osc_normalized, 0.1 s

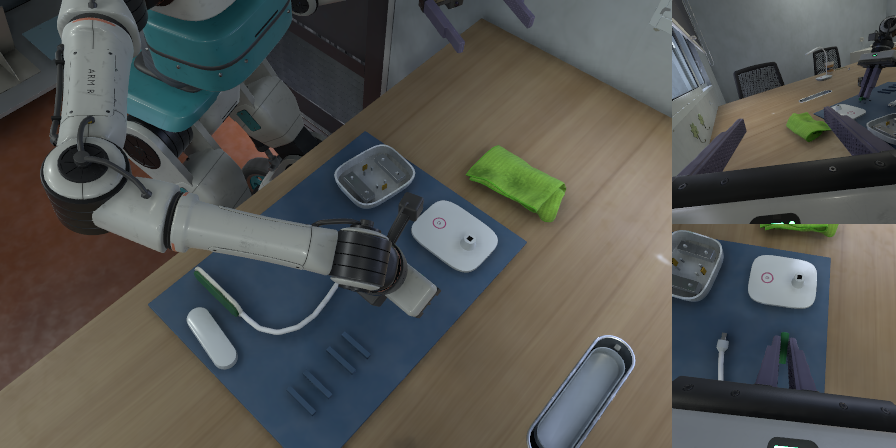R 551 -306 37, 16 47 -87, 95 -32 0, 13. L 507 156 157, 75 -65 -7, -66 -75 -8, 128. Base. Camera 625 -724 802, -24 50 -83, 90 43 0

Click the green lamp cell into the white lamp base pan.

[-0.031, 0.045, 0.046, 0.000, -0.002, -0.122, 1.00, 0.000, 0.000, 0.000, 0.000, 0.000, 0.000, -1.00, 0.000, 0.000, 0.000]
